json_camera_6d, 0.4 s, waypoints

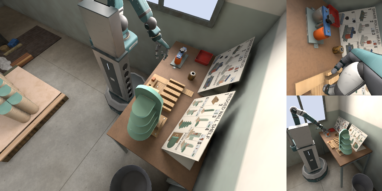R 125 -264 998, -14 81 57, 99 9 12, 19, tips 15 22 124, 15 70 126, 6 44 74. Base. Camera 900, -2 -49 -87
{"arm": {"position": [0.125, -0.264, 0.998], "rotation": [-0.040, -0.582, 0.813, 0.989, 0.094, 0.116], "gripper": 0.019, "thumb": [0.015, 0.022, 0.124], "index": [0.015, 0.070, 0.126], "middle": [0.006, 0.044, 0.074]}, "base": [0.000, 0.000, 0.000]}

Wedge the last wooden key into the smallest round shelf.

{"arm": {"position": [0.090, -0.184, 0.990], "rotation": [0.429, -0.584, 0.689, 0.893, 0.389, -0.227], "gripper": 0.019, "thumb": [0.016, 0.022, 0.124], "index": [0.015, 0.070, 0.126], "middle": [0.006, 0.044, 0.073]}, "base": [0.000, 0.000, 0.000]}
